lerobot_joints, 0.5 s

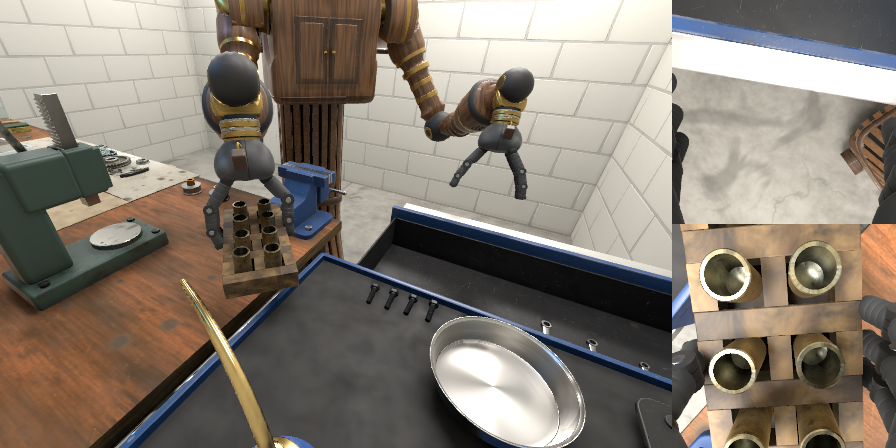R joints 33 3 91 4 -104 89, 671 -257 1026, 33 1 -94, 2 -100 0, 94, tips 0 -59 146, 23 53 147, 0 53 147, -23 53 147. L joints 17 24 108 39 -103 64, 565 296 1010, 29 -24 -93, -64 -77 0, 126, tips 0 76 145, 23 -74 147, 0 -74 147, -23 -74 147. Torso joints 856. Camera 1118 -248 1299, -82 25 -51, 27 96 3
{"right_j1.pos": 32.8, "right_j2.pos": 3.2, "right_j3.pos": 90.6, "right_j4.pos": 3.6, "right_j5.pos": -104.0, "right_j6.pos": 89.1, "right_grip.pos": 74, "right_thumb_x.pos": 0.0, "right_thumb_y.pos": -58.6, "right_thumb_z.pos": 145.6, "right_index_x.pos": 23.0, "right_index_y.pos": 53.1, "right_index_z.pos": 146.8, "right_middle_x.pos": 0.0, "right_middle_y.pos": 53.0, "right_middle_z.pos": 146.6, "right_ring_x.pos": -23.0, "right_ring_y.pos": 53.1, "right_ring_z.pos": 146.8, "left_j1.pos": 17.0, "left_j2.pos": 24.0, "left_j3.pos": 107.7, "left_j4.pos": 39.1, "left_j5.pos": -103.4, "left_j6.pos": 63.5, "left_grip.pos": 100, "left_thumb_x.pos": 0.0, "left_thumb_y.pos": 75.7, "left_thumb_z.pos": 144.9, "left_index_x.pos": 23.0, "left_index_y.pos": -74.1, "left_index_z.pos": 146.5, "left_middle_x.pos": 0.0, "left_middle_y.pos": -74.1, "left_middle_z.pos": 146.5, "left_ring_x.pos": -23.0, "left_ring_y.pos": -74.1, "left_ring_z.pos": 146.5, "t1.pos": 856.0}

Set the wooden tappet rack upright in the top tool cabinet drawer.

{"right_j1.pos": 34.9, "right_j2.pos": -3.6, "right_j3.pos": 88.1, "right_j4.pos": 4.4, "right_j5.pos": -103.7, "right_j6.pos": 71.5, "right_grip.pos": 63, "right_thumb_x.pos": 0.0, "right_thumb_y.pos": -26.4, "right_thumb_z.pos": 144.1, "right_index_x.pos": 23.0, "right_index_y.pos": 33.1, "right_index_z.pos": 145.9, "right_middle_x.pos": 0.0, "right_middle_y.pos": 33.0, "right_middle_z.pos": 145.8, "right_ring_x.pos": -23.0, "right_ring_y.pos": 37.5, "right_ring_z.pos": 147.0, "left_j1.pos": 8.9, "left_j2.pos": 36.7, "left_j3.pos": 111.8, "left_j4.pos": 53.4, "left_j5.pos": -94.1, "left_j6.pos": 62.8, "left_grip.pos": 100, "left_thumb_x.pos": 0.0, "left_thumb_y.pos": 75.8, "left_thumb_z.pos": 144.9, "left_index_x.pos": 23.0, "left_index_y.pos": -74.1, "left_index_z.pos": 146.5, "left_middle_x.pos": 0.0, "left_middle_y.pos": -74.1, "left_middle_z.pos": 146.5, "left_ring_x.pos": -23.0, "left_ring_y.pos": -74.1, "left_ring_z.pos": 146.5, "t1.pos": 856.3}
